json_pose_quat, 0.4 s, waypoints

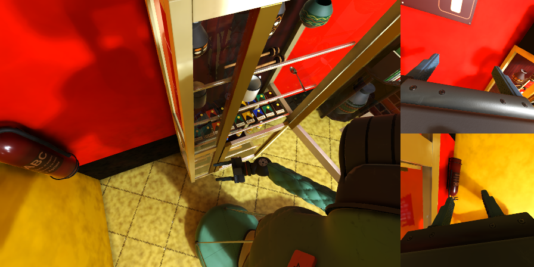R 300 -265 874, 85 46 -24, -52 77 -37, 57. L 807 96 1587, 45 -89 -7, -89 -46 5, 110. Camera 313 -54 1743, 15 -38 -91, -91 -41 2
{"right": {"position": [0.300, -0.265, 0.874], "rotation": [0.615, -0.337, 0.712, 0.035], "gripper": 0.057}, "left": {"position": [0.807, 0.096, 1.587], "rotation": [0.373, 0.633, -0.365, 0.572], "gripper": 0.110}}

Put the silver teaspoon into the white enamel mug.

{"right": {"position": [0.274, -0.342, 0.840], "rotation": [0.507, -0.503, 0.679, -0.168], "gripper": 0.051}, "left": {"rotation": [0.372, 0.633, -0.366, 0.572]}}
